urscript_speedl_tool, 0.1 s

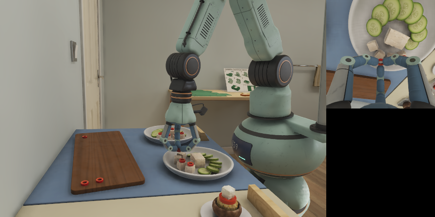R 54 258 641, -1 100 0, 4 0 -100, 11, tips 0 -14 132, 12 7 132, -12 6 132. Base. Camera 309, 1 20 98, 100 -3 0

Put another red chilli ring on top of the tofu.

speedl(in_tool([0.000, 0.000, 0.000, 0.00, 0.00, 0.00]), a=5)
rq_move(255)
set_thumb([0.000, 0.000, 0.000])
set_index([0.000, 0.000, 0.000])
set_middle([0.000, 0.000, 0.000])
set_base([0.000, 0.000, 0.00])
